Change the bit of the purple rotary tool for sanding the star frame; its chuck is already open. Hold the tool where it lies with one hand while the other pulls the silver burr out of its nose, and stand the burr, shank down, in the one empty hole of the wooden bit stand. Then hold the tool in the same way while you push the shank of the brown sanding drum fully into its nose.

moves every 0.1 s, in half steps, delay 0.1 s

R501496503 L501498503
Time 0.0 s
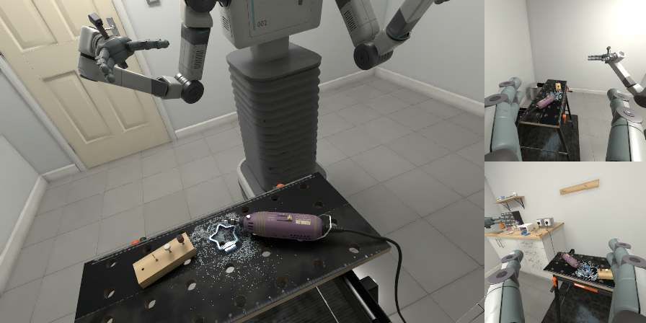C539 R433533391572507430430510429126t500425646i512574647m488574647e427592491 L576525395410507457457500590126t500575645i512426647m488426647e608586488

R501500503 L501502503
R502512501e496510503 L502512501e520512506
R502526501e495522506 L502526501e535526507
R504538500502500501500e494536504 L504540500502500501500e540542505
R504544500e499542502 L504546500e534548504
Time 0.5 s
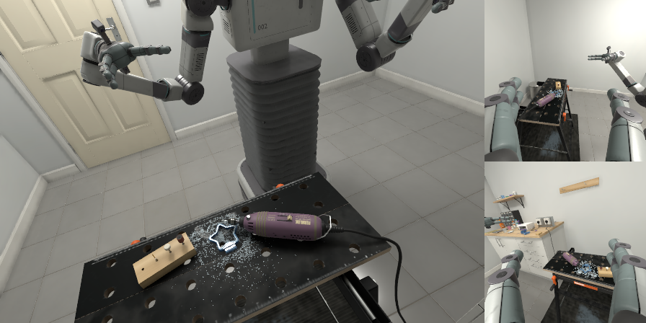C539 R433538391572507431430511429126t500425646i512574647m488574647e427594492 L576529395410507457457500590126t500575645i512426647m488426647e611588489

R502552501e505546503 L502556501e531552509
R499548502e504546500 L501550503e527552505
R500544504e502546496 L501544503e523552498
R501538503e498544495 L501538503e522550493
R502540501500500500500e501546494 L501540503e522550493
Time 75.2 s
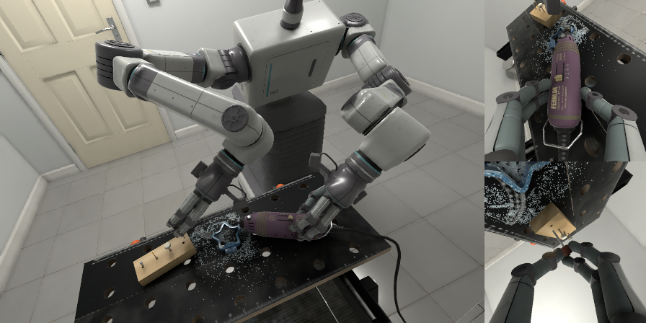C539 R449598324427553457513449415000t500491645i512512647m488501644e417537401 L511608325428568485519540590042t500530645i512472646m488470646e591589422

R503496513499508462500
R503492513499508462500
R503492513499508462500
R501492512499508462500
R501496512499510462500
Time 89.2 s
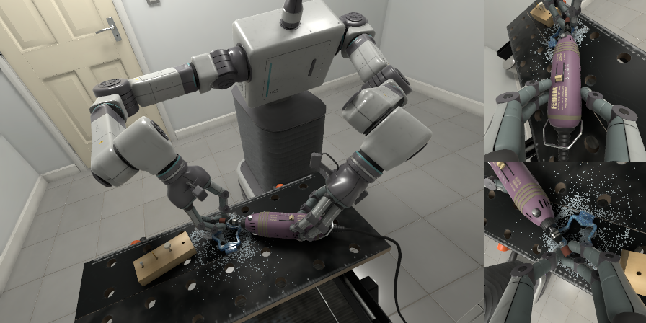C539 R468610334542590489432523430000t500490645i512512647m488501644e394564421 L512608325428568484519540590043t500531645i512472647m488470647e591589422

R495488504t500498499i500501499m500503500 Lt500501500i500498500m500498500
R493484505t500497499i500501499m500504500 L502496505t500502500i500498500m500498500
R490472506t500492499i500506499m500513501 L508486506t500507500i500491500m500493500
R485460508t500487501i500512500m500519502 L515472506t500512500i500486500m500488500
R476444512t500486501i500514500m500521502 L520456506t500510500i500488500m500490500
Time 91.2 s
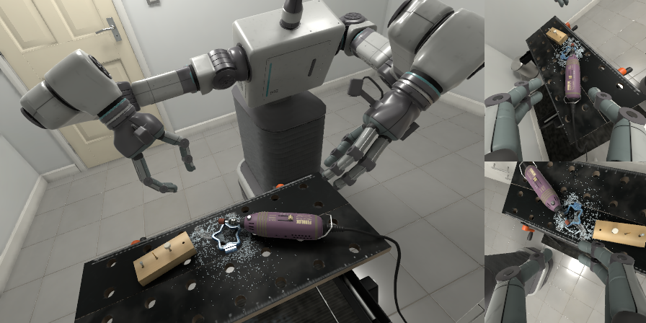C539 R452581343541590490432523430039t500471646i512527647m488528646e391568426 L527576329428568485519540589071t500545645i512456647m488456647e600577421

hold
hold
hold
hold
hold
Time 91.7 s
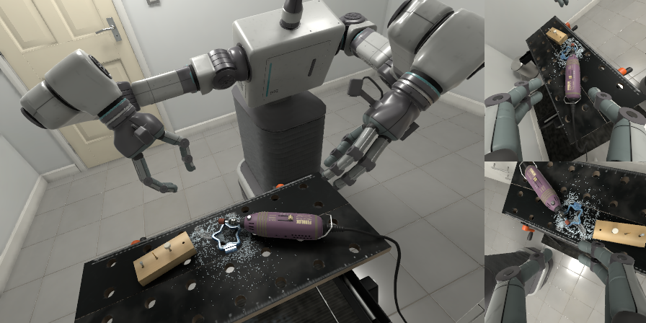C539 R452581343541590490432523430039t500471646i512527647m488528646e391568426 L527576329428568485519540589071t500545645i512456647m488456647e600577421

hold
hold
hold
hold
hold
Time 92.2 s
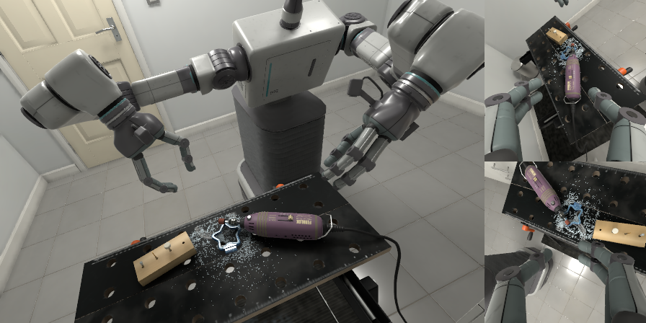C539 R452581343541590490432523430039t500471646i512527647m488528646e391568426 L526576329428568485519540589071t500545645i512456647m488456647e600577421

hold
hold
hold
hold
hold
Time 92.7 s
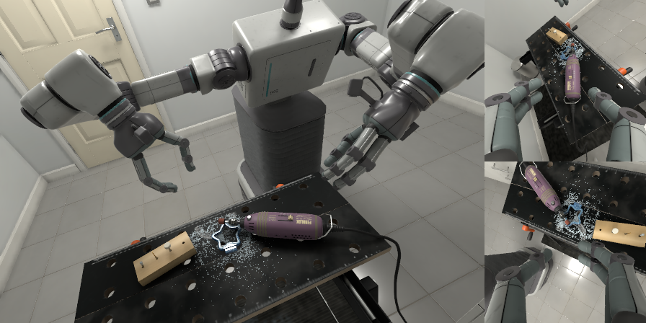C539 R452581343541590490432523430039t500471646i512527647m488528646e391568426 L527576329428568485519540589071t500545645i512456647m488456647e600577421

hold
hold
hold
hold
hold
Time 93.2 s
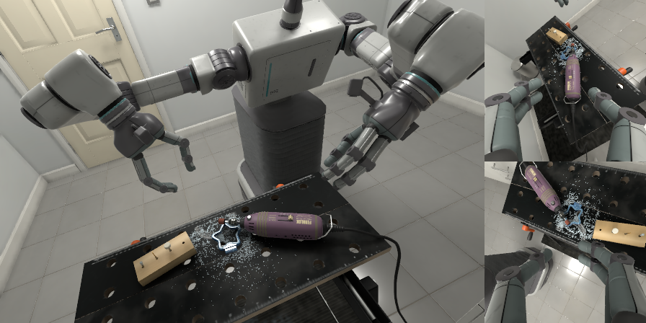C539 R452581343541590490432523430039t500471646i512527647m488528646e391568426 L527576329428568485519540589071t500545645i512456647m488456647e600577421

hold
hold
hold
hold
hold
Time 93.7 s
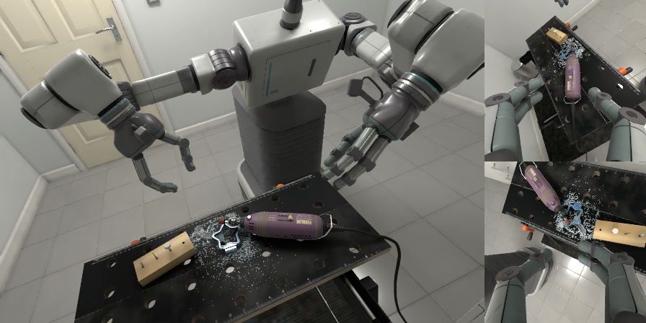C539 R452581343541590490432523430039t500471646i512527647m488528646e391568426 L527576329428568485519540589071t500545645i512456647m488456647e600577421

hold
hold
hold
hold
hold
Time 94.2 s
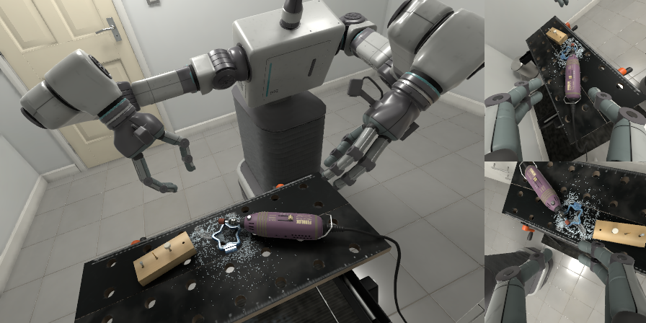C539 R452581343541590490432523430039t500471646i512527647m488528646e391568426 L527576329428568485519540589071t500545645i512456647m488456647e600577421

hold
hold
hold
hold
hold
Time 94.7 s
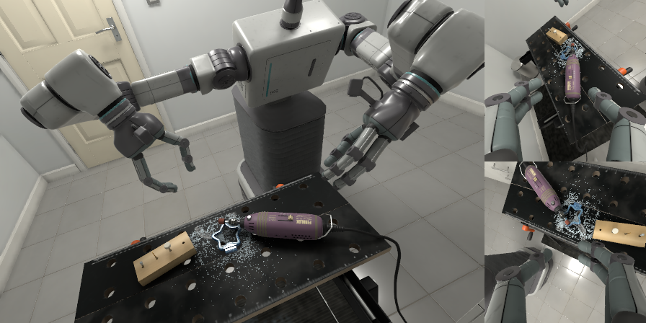C539 R452581343541590490432523430039t500471646i512527647m488528646e391568426 L527576329428568485519540589071t500545645i512456647m488456647e600577421

done
